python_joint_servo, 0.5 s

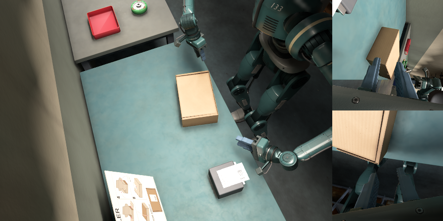R joints 64 40 -77 112 86 -83 53, 363 -88 156, -18 26 -95, 24 -93 -29, 33. L joints -33 58 15 93 139 -57 -14, 374 379 132, 54 -77 -33, 12 -32 94, 26. Torso joints 470. Base. Camera 712 774 1290, -7 -49 -87, -94 31 -10
right.servo_j([1.123, 0.704, -1.341, 1.962, 1.496, -1.455, 0.931])
right.gripper.move(0.033)
left.servo_j([-0.569, 1.021, 0.268, 1.629, 2.428, -0.991, -0.244])
left.gripper.move(0.026)
torso.move(0.470)
base.move(0.000, 0.000, 0.000)

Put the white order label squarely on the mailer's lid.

right.servo_j([1.130, 0.709, -1.340, 1.923, 1.527, -1.481, 0.851])
left.servo_j([-0.355, 0.717, 0.411, 1.101, 2.466, -1.324, -0.359])
torso.move(0.471)
